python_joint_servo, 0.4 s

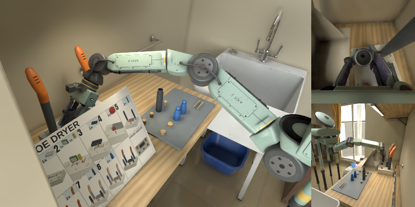R joints 5 118 -132 53 0 62 -75, 867 337 953, -2 68 -73, 100 4 1, 30. Torso joints 609. Base. Camera 269 591 1514, 50 -62 -61, -75 -66 6
arm.servo_j([0.084, 2.056, -2.303, 0.920, 0.000, 1.074, -1.317])
arm.gripper.move(0.030)
torso.move(0.609)
base.move(0.000, 0.000, 0.000)

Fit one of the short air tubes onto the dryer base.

arm.servo_j([0.099, 2.044, -2.300, 0.938, 0.024, 1.054, -1.346])
arm.gripper.move(0.000)
